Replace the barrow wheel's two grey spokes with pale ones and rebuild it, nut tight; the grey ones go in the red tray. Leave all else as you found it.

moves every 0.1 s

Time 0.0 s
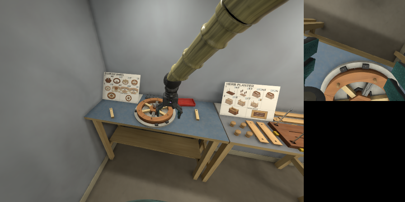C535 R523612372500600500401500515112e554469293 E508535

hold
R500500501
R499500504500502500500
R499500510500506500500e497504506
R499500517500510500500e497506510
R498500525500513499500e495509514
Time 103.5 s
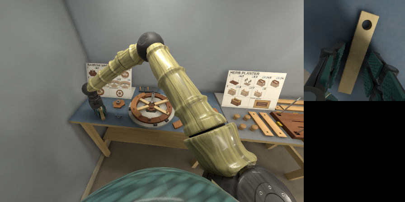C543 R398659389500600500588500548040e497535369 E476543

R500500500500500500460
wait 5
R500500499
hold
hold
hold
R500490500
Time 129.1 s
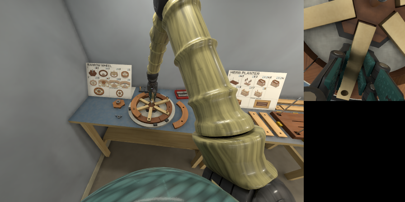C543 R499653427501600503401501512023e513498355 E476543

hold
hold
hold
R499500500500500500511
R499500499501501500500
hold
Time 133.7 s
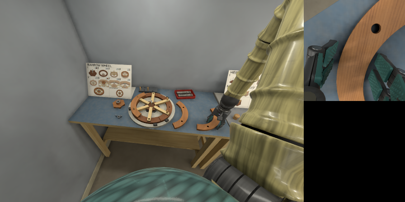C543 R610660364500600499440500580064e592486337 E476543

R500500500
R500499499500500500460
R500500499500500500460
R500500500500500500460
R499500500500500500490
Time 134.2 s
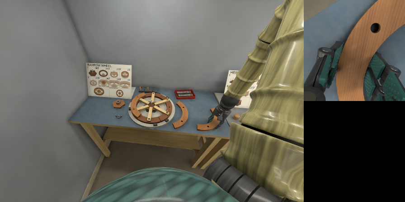C543 R610660364500600499440500580046e592486337 E476543

R499500500500500500490
R499500500500500500490
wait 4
R500490499
R500478499
R499463500
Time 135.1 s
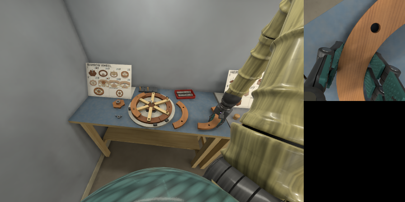C543 R610654363500600500440500580046e590483334 E476543

R494454500500501499500
R479456500500503499500
R462465501500504500500
R450476503500505500500
R442485504500505501500
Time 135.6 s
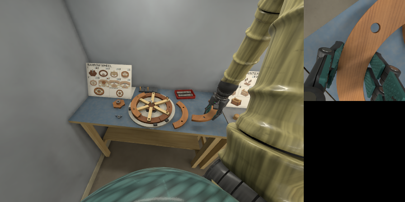C543 R593635365501600500445500584046e569468324 E476543

R438493503500505501500
R438496503500506501500e458495500
R438498503500506501500e458497500
R437499504500506501500e457499499
R437500503500506501500
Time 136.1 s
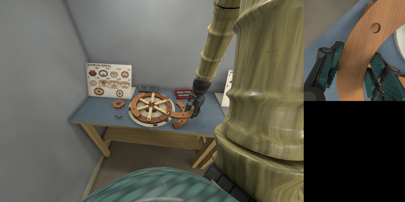C543 R559634367501600500455501589046e543465324 E476543

R437500503500506501500
R437500503500506501500
R437500504500506501500
R437500504501506501500
R438501503501506501500
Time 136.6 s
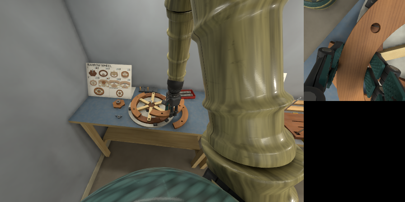C543 R526634369501600500465501594046e514467319 E476543

R442505503500505502500
R449511504500504502500
R468518503500503501500
R485520502500502501500
R496513500
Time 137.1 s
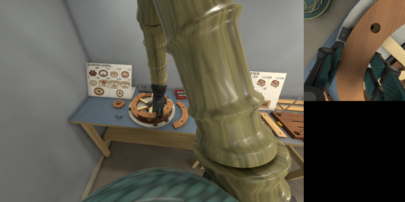C543 R507642370500600499471501596046e499474321 E476543

hold
hold
hold
hold
R500502501
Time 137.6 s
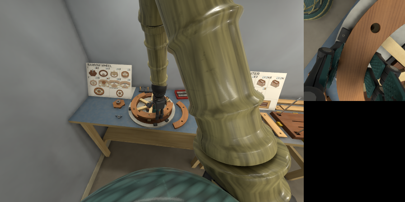C543 R507642370500600499471500596046e500474322 E476543

R500504501501501500500
R499505500
R499505499
R500505499
R500505500
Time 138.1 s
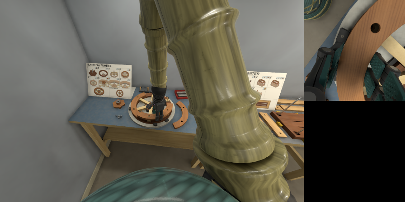C543 R507645370500600500472500596046e500475325 E476543

R500505500
R500505500
R500505500
R500505500
R500504500
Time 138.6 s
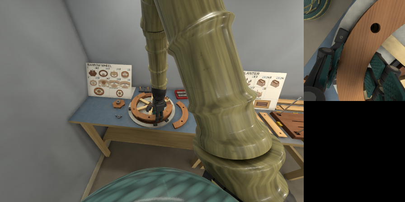C543 R507648370500600500472500596046e501477328 E476543

R500503500
hold
R499501500
R499502499
R500502499
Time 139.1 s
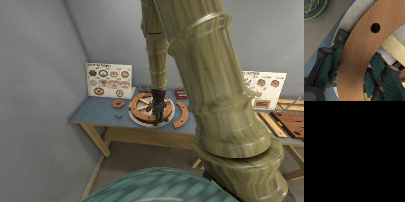C543 R507649370500600500472500596046e501478329 E476543

R500503500
R500504500
R500505500
R500504500
R500499500
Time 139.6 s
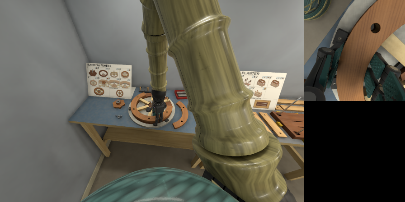C543 R507651370500600500472500596046e502480331 E476543

hold
hold
R500500499
hold
hold
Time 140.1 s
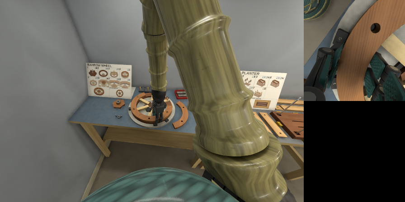C543 R507651370500600500472500596046e502479331 E476543

hold
R500500500500500500514
hold
hold
hold
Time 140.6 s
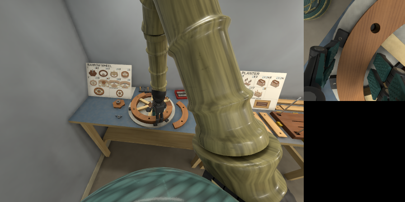C543 R507651370500600500472500596060e502479331 E476543

hold
hold
R501485500500498500500
R505472501500495500500
R522469504500488500500
R541477507500480500503
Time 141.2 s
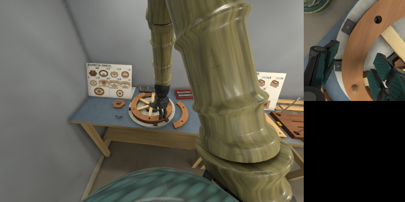C543 R514640372500600501459499591061e505473325 E476543

R556488512499475500500
R563496514499473499500
R564498514500473499500
R563500513500473499500
R562505513500473499500
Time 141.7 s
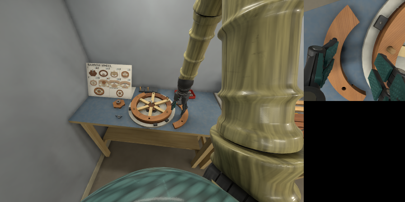C543 R547639378499600500420500560064e537470331 E476543

R556511513500476499500
R537517508500482499500
R517520504501488499500
R504514501501494499500
hold
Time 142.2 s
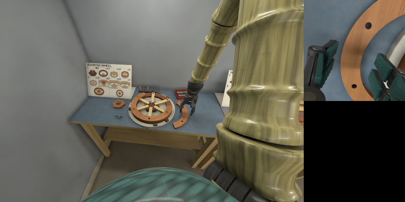C543 R561646381499600500408500539064e556476338 E476543

hold
hold
R500511500
R501521500
R501526500
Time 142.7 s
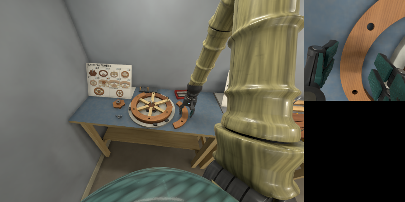C543 R561652381500600500408500539064e556479342 E476543

R500523500
R500518499
R499513499
R499507500
R500503500
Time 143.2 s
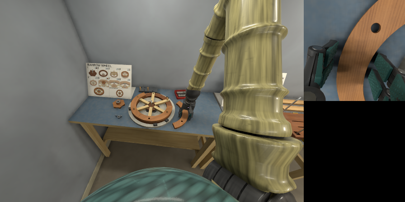C543 R561660381500600500408500539064e557486349 E476543

hold
hold
R499499500500500500460
R499500500500500500460
R500500500500500500460
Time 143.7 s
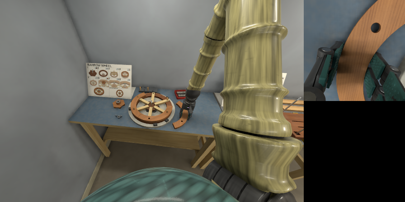C543 R561660381500600500408500539047e557486349 E476543

R500500499500500500490
R500500499500500500490
R500500500500500500490
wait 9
R499491500
R499479500
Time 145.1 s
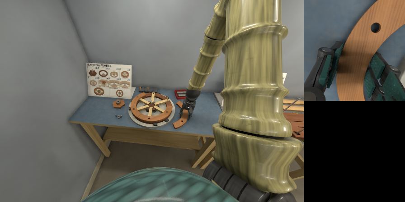C543 R561659381500600500408500539046e557485348 E476543

R499464500500498500500
R497454502500495499500
R488456514500487499500
R476465528499478500500
R468478541499473500500
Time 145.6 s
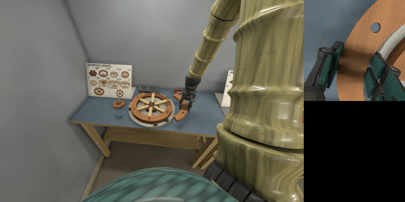C543 R556638388500600500402500520046e553473335 E476543

R463487548500471500500
R461493549500470500500
R460496548501469501500
R460499549501469501500
R462501549501470501500
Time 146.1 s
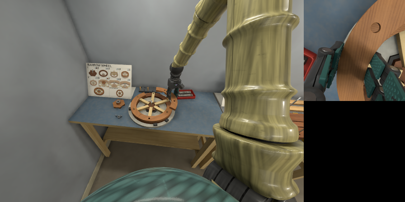C543 R536634414501600500407501464046e550480344 E476543

R463506547501471501500
R466510541501474501500
R478516526501480501500
R490519512501487501500
R497512503501494501500
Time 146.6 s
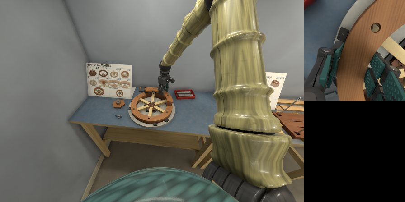C543 R522641432500600500430500429046e550493356 E476543

hold
hold
R500500499
hold
hold
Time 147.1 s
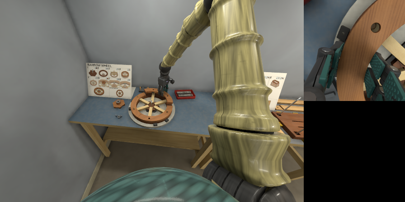C543 R521642432500600500431500428046e550494357 E476543

R500500499
hold
hold
hold
R500500500
R500502500
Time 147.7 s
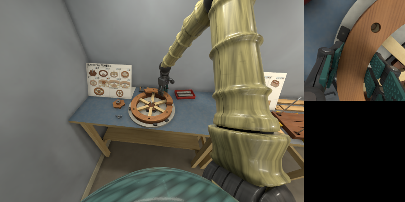C543 R522642432500600500431500428046e550494357 E476543

R500503499
R500504499
R500505500
R500505500
R499505500
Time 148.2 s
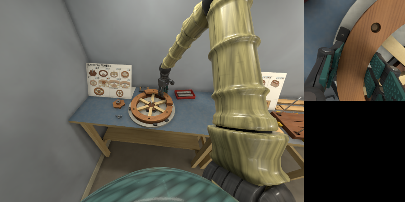C543 R522645432500600500431500428046e550496358 E476543

R499505499
R500505499
R500505499
R500504500
R500503500
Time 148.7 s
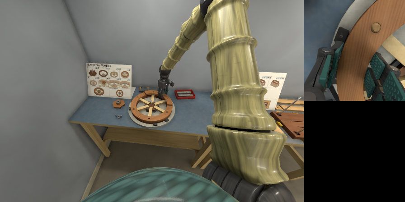C543 R522648432500600500431500428046e549498360 E476543

R500502500
R499501499
R499501499
R500501500
R500502500
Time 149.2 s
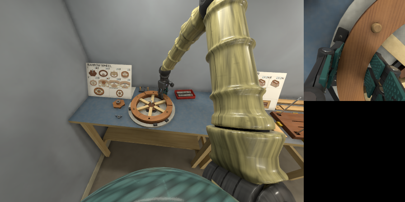C543 R522649432500600500431500428046e549498360 E476543

R500504500
R499505500
R499504500
R500502499
R500499499
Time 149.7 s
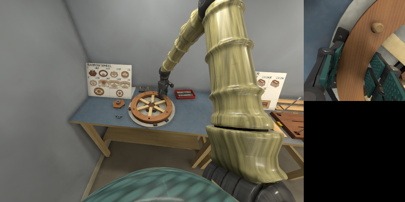C543 R522651432500600500431500428046e549500361 E476543

hold
hold
hold
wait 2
R500500500500499500514
hold
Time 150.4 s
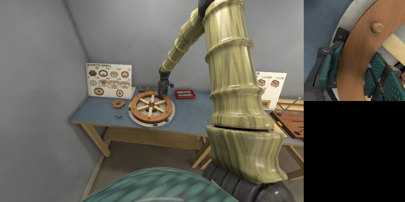C543 R522651432500600500431500427053e549499361 E476543

hold
hold
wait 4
R499498499
hold
hold
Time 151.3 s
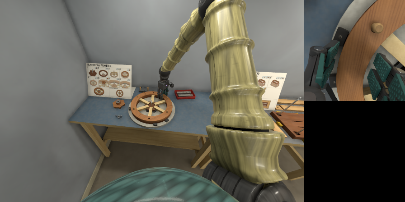C543 R522651432500600500432500427061e549499361 E476543

hold
R499486500
R498471502
R489458509500499500500
R478457518500498500465
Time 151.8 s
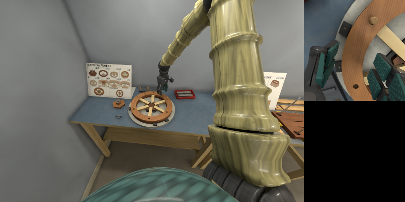C543 R518637435500600501432500426060e550494357 E476543

R466466529500497499500
R459479536499496499500
R455489540499496500500
R456495541500496500500
R458502538501497500500
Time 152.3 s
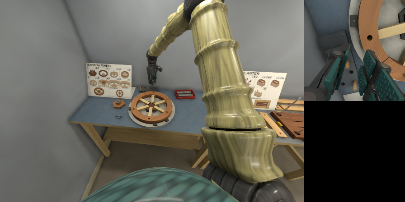C543 R497629455501600500438500422026e537501362 E476543

R462510533501497500500
R475518520
R490522509501499501500
R498514502501499501500
hold
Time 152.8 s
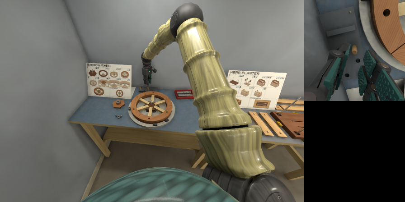C543 R488636462500600500440500420026e529514369 E476543

R499499499
hold
R500502499
R500511500
R500521500
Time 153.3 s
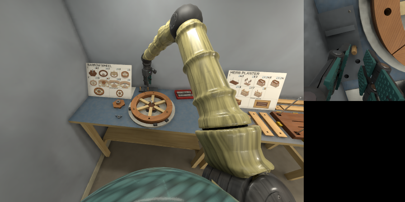C543 R488639462500600500440500420026e529515370 E476543

R499525500
R500524499
R500519499
R500514499
R499508500
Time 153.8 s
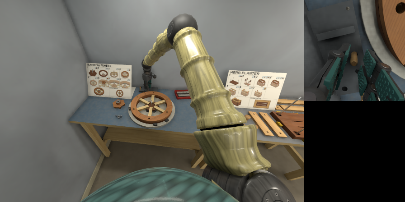C543 R488650462500600500440500420025e527521373 E476543

hold
hold
R500499499500500500474
hold
hold
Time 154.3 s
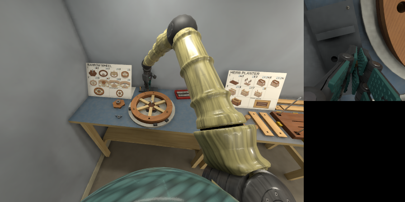C543 R488650462500600500440500420004e527522373 E476543

hold
hold
hold
R500491499
R500481499
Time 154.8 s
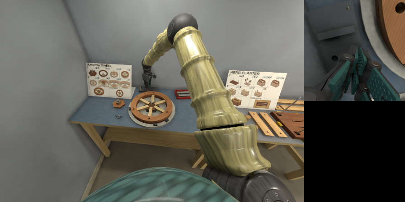C543 R488648462500600500440500420003e527521372 E476543

R500467499
R501458498
R506455490
R514460478
R522473465
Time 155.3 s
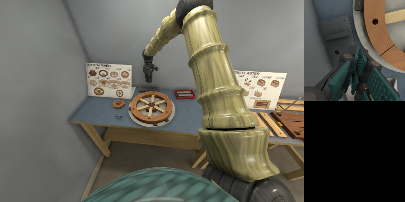C543 R492627456500600501440501420003e532506365 E476543

R527488457e527464477
R524505462e522478485
R517517474499500500500e512492494
R509523487e503503502
R502521496
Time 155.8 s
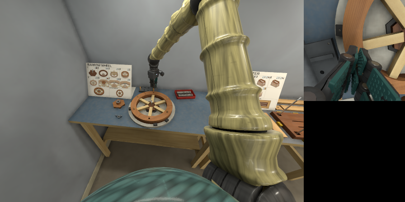C543 R501633441500600500440500420003e541496358 E476543

R500512499
R500504499
R500500499
hold
hold
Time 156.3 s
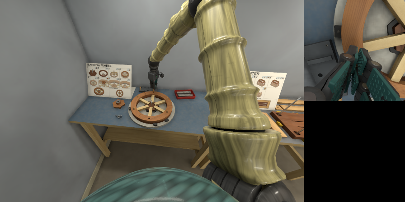C543 R501635441500600500440500420003e540497359 E476543

R499501500
R499502500
R499504500
R500505500
R500506500
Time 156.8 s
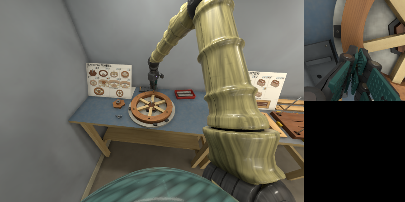C543 R501637441500600500440500420003e540499360 E476543

R500505500
R500505500
R500505499
R499505499
R499505500
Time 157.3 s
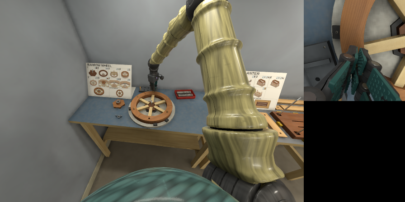C543 R501640441500600500440500420003e539500361 E476543

R500505500
R500506499
R500506499
R500505500
R500505500
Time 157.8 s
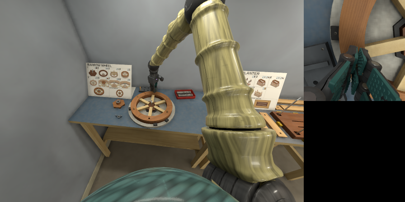C543 R501643441500600500440500420003e539502363 E476543

R499505500
R499505500
R500505499
R500505499
R500505499
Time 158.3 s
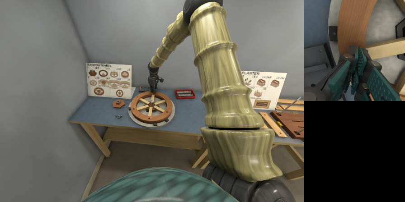C543 R501646441500600500440500420003e538504364 E476543

hold
hold
hold
R500501500
hold
R500502500
hold
hold
R500500500
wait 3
R500500500500500500516
